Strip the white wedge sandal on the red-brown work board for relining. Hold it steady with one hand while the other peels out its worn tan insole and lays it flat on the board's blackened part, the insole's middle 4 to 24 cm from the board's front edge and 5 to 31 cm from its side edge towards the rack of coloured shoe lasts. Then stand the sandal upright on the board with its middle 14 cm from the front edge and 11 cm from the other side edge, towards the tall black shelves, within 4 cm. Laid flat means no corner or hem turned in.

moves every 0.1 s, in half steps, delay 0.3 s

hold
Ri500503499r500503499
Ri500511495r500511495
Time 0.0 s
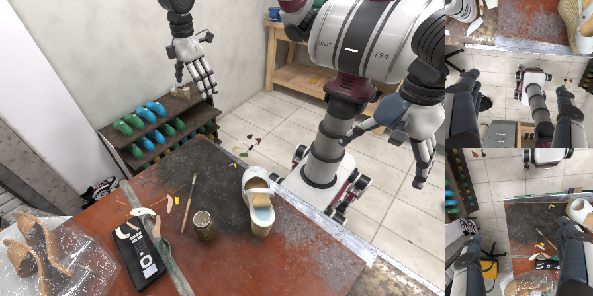C545 R469586404500600500571500429126t500425645i523574647m500574647r477574647e527505453 L575594328500600500429500570126t500576645i523426647m500426647r477426647e653518333

Ri500517491r500517491
Ri500521487r500521487
Ri500517489r500517489
Ri500512492r500512492
Ri500508494r500508494
hold
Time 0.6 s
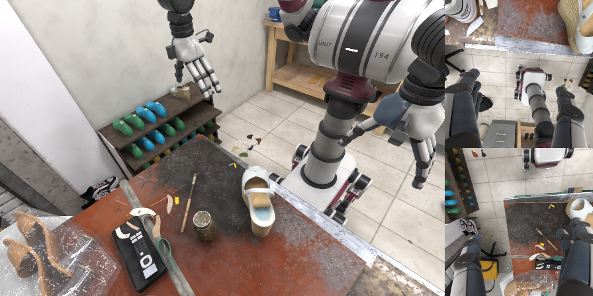C545 R469586404500600500571500429126t500424645i523595635m500574647r477595635e527505453 L575594328500600500429500570126t500576645i523426647m500426647r477426647e653518333

hold
Le504514488
Le507534472
Le511550462
Le509556462
Le505556464
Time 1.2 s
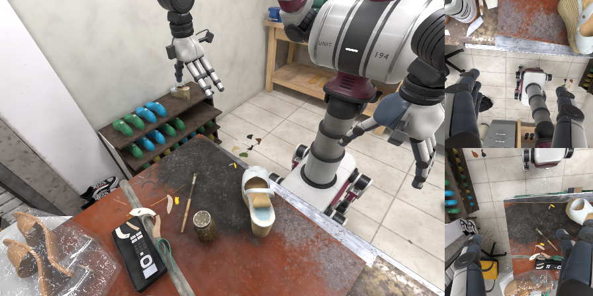C545 R469586404500600500571500429126t500424645i523603629m500574647r477603629e527505453 L575594328500600500429500570126t500576645i523426647m500426647r477426647e653521330

Le503556466
Rt500502500m500498500 Lt500497500i500503500m500503500r500503500e499554470
R500500500496508500500t500511500m500489500 L482504507496494502500t500489500i500511500m500511500r500511500
R500500502492520500500t500512500m500488500 L459506517492486502500t500488500i500512500m500512500r500512500e460502499
R498498508486534499500t500511499m500489499 L431508532488478504500t500491500i500507500m500507500r500507500
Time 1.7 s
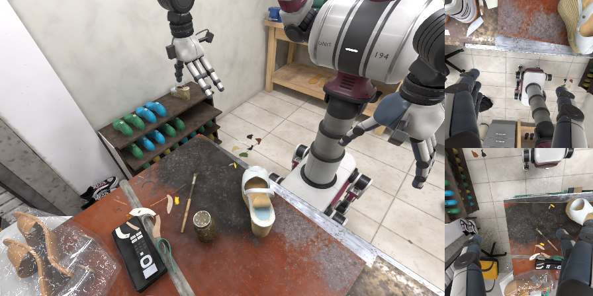C545 R469586404500600500571500429126t500425645i523603629m500574647r477603629e527505453 L575594328500600500429500570126t500576645i523426647m500426647r477426647e655536321

R496498508480544497500t500508499m500490499 L411512539484472507500t500495502i500501501m500501501r500501501
R498498506476550495500t500507500m500489500 L403514539482470507500t500504500i500501500m500501500r500501500
R498498508474552493500t500506500m500488500 L403514539482470509500t500500499i500503499m500503499r500503499
R500496508474554491500t500507500m500487500 L401514542482468509500t500498498i500503499m500503499r500503499
R500496508474554489500t500507500m500488500 L401514542480468509500t500496499
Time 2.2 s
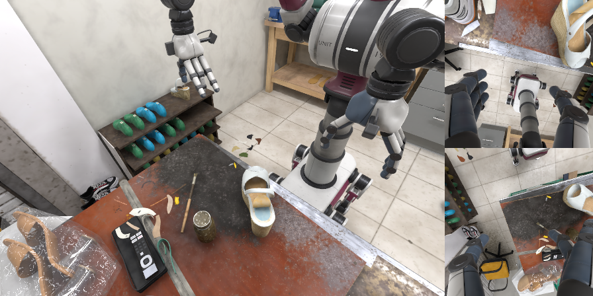C545 R469585405500599488549490414100t500439645i523603629m500557646r477603629e529502459 L560596334498599490418504557110t500564646i523437647m500437647r477437647e636532325

R498498508474552487500t500508500m500495500 L401518540480468509500t500487501i500506501m500506501r500506501
R498498508473552483500t500508500m500495500 L405524535482470509500t500499500i500500501m500500501r500500501
R498498506473550479500t500509500m500496500e501494532 L413536529482470509500i500499500m500499500r500499500
R498498506475548479500t500509500 L421548521482472509500t500504499
R500498506475546477500t500505500m500499500 L430560508482472509500
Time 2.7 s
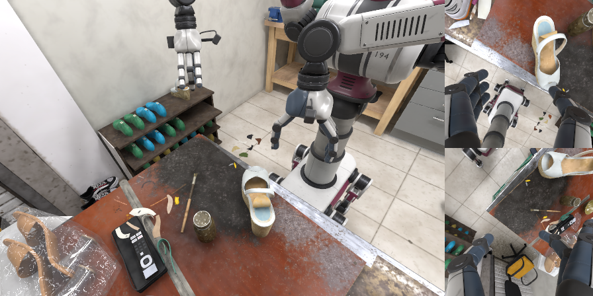C545 R469584406497594465501465406076t500448645i523603629m500542647r477603629e531499469 L534600344497596472405505530099t500559646i523442647m500442647r477442647e608530340

R500500506477542477500t500504500i500499501m500489499r500499501 L442568500484474509500
R498500506481532483500t500500499i500500499m500499500r500500499 L456562498486478506500
R498498502488522486500t500504499 L470548497488484504500
R502498500492512492500t500504500 L484528495492490504500
Ri500504497r500504496 L494510496
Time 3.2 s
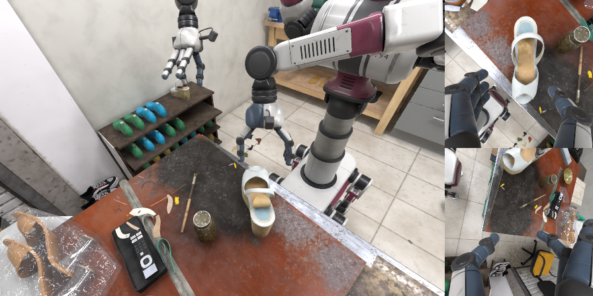C545 R468584408497585447459451423064t500456645i523603629m500537646r477603629e530498476 L516613348500591460400502506104t500562645i523440647m500440647r477440647e591539352

Rt500502500i500504496r500504496
R500500500 L500500500
Rt500502500i500501499m500498500r500503497 L500502500t500495500i500502500m500502500r500502500
Rt500511500m500489500 L500520492t500493500i500505500m500505500r500505500
Rt500512500m500488500 L501542484
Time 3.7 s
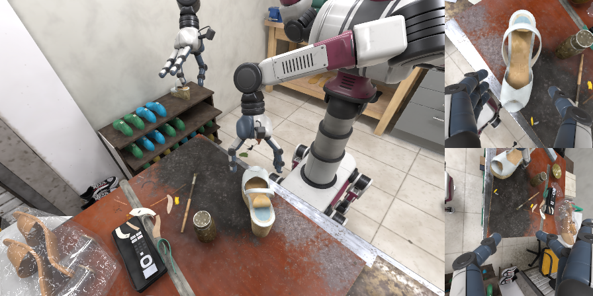C545 R468584408496581442448449432060t500460645i523602630m500537647r477600632e529498479 L512620347501589455400500498104t500562645i523440647m500440647r477440647e586544357

Rt500512500m500488500 L501558478t500497500i500505500m500505500r500505500
Rt500506500m500498500 L499566476i500505500m500505500r500505500
Rt500511497i500497503m500484495r500502498 L499564478t500499500i500505500m500505500r500505500
Rt500505500i500499500m500496500r500504497 L499556484t500498500i500505500m500505500r500505500
Rt500509497i500498502m500486496r500503498 L502546488t500497500i500505500m500505500r500505500
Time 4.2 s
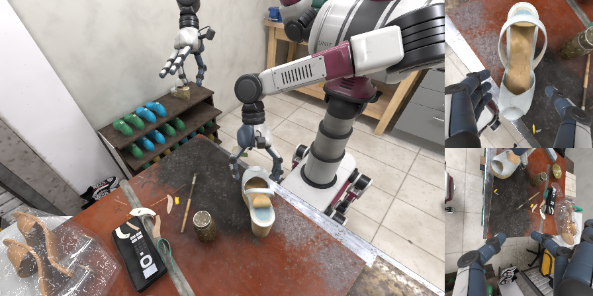C545 R468584408496582442448449432039t500470645i523603629m500527647r477599632e529498479 L512627345501589455400500498094t500556645i523445647m500445647r477445647e585548355

Rt500499501i500501499m500503502r500504496 L500538492t500496500i500505500m500505500r500501500
Rt500505499i500502498m500493498r500502498 L500524496t500496500i500505500m500505500
Rt500498501i500503497m500506502r500502498 Lt500496500i500505500m500505500r500499500
Rt500499501 Lt500496500i500505500m500505500
Ri500504497m500506502 Lt500496500i500505500m500505500
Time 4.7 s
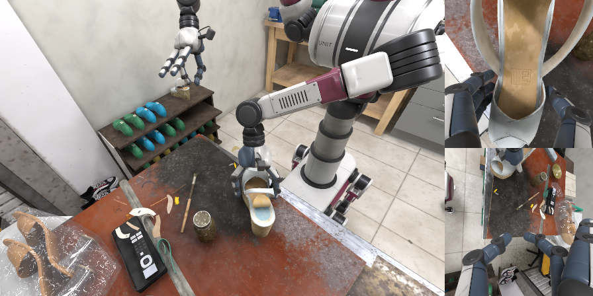C545 R468584408496582442448449432018t500479643i523600632m500515644r477601631e529498479 L512641340501589455400500498084t500554645i523452647m500452647r477450646e583557354

Lt500496500i500505500m500501500
Ri500502498 Lt500496500i500505500m500499500
Lt500496500i500505500m500499500
Lt500496500i500505500
Lt500498500i500501500m500502500r500502500
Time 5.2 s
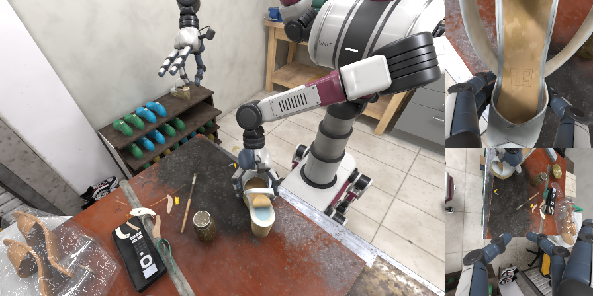C545 R468584408496582442448449432025t500478645i523602629m500521646r477602629e529498479 L512643340501589455400500498074t500548645i523459647m500456647r477449646e583558354

Lt500485499i500508499m500509499r500509500
Lt500472496i500515498m500516499r500516500
R512506490498504498500 L504492498500508500500t500466493i500519497m500518498r500519500
R527514477496508494500 L508480496500520500500m500518498
R545520462494512490500 L516478491500536500500t500466491i500522496m500522497r500522498
R554524454492514488500 L522484489500548500500
R558528452490516488500 L524492487500556500500t500467492
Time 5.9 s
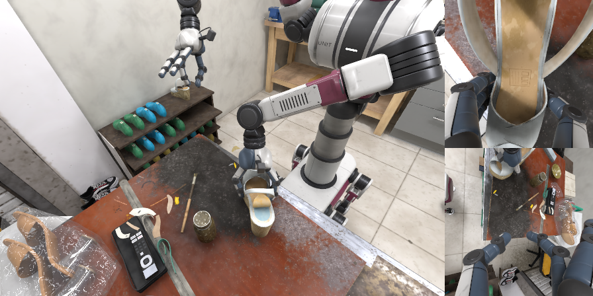C545 R471585405496581441445449434026t500477645i523603629m500521646r477602629e530498479 L513641340498589455400500505068t500543645i523462647m500457646r477451647e585555352

R556528452488518486500 L523494485500558500500
R556528452488518486500e486508500 L523496485500560500500
R556528452490516486500 L525498485500560500500
R558530450490516486500 L525498481500560500500
R556528450487516484500 L523498479500560500500
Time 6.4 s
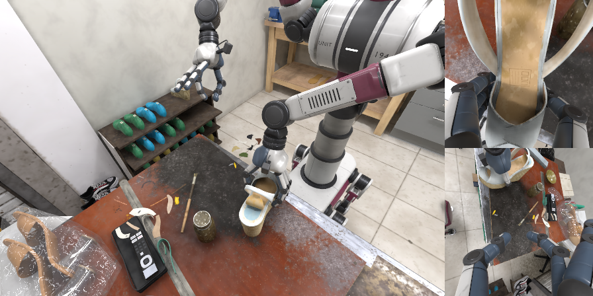C545 R485592392495575435430451448026t500477645i523603629m500521646r477602629e528499478 L518639336476589461415500552067t500543644i523462647m500457646r477451647e598547339

R554528452487514484500 L521498481500560500500
R554528452487514484500 L521498479500560500500
R552528450487514484500 L519498477500560500500
R550526452487514484500 L519500475502560500500
R544524454487514484500 L517500477500562500500
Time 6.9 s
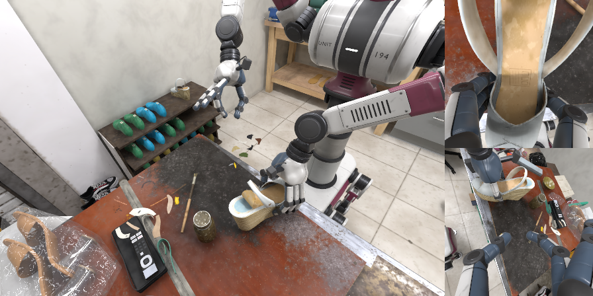C545 R500600379495569428418457463026t500477645i523603629m500521646r477602629e514508480 L524639332460589480456501590067t500543644i523462647m500457647r477451647e614547327

R540522455487514484500 L517498475500562500500
R536522455487514482500 L515496475500560500500
R534522455487514482500 L513498476500560502500
R532520455487514482500 L511500478500562502500
R532520457487512482500 L511500478500562500500
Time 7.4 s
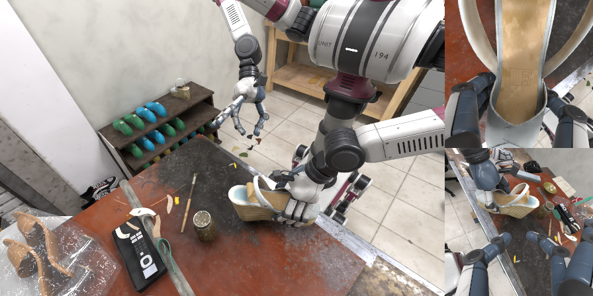C545 R511606367495563423409465478026t500477645i523603629m500521646r477602629e497527480 L528639327455589502505500600067t500542644i523462647m500457647r477451647e625553320

R531520459487512482500 L511502478500558500500
R531520459485512483500 L507506482500552502500
R529518463488510486500 L505512486500540502500
R523516469492506490500 L504518492500526500500
R515510481496502494500 L502514496500514500500
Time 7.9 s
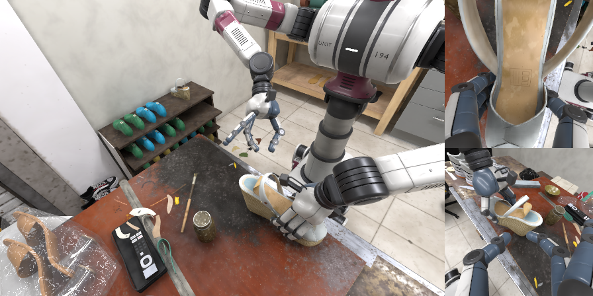C545 R520612354494555417402480494026t500477645i523603629m500521646r477602629e488549467 L531640321464589527559500580067t500543644i523462647m500457647r477451647e629569316

hold
hold
R500500500
hold
R500502498
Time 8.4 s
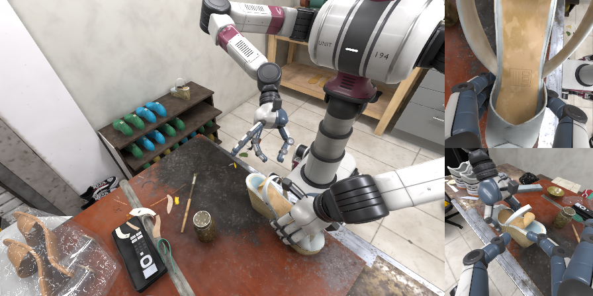C545 R523614350495552415401485497026t500477645i523603629m500521646r477602629e488554463 L532642320467589532569500572067t500543644i523462647m500457646r477451647e627572317

R494508486e498512494
R485514471
R481518461
R481518461
R481518467
R483514473t500502500m500498500
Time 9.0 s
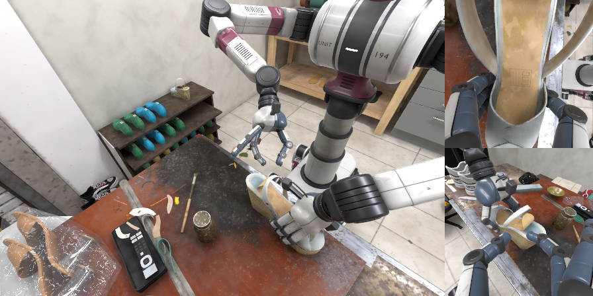C545 R521616346495552415401485497026t500477645i523603629m500521646r477602629e488557459 L532642320467589532569500572067t500543644i523462647m500457646r477451647e627572317

R483512477t500505500m500495500
R485510479
R490506486t500505500m500495500
Rt500505500m500495500
R500500500t500505500m500495500
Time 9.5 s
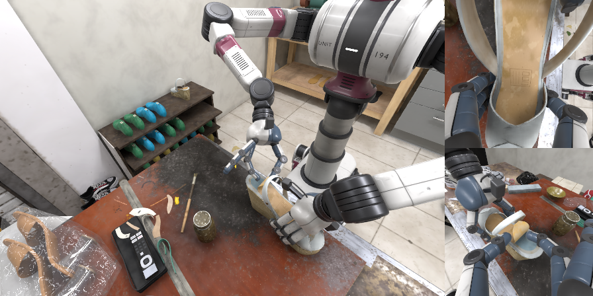C545 R517620338495552415401485497021t500480645i523603629m500518647r477602629e490559454 L532642320467589532569500572067t500543644i523462647m500457646r477451647e627572317

Rt500505500m500495500
Rt500505500m500495500
Rt500505500m500495500
Rt500505500m500495500
Rt500505500m500494500
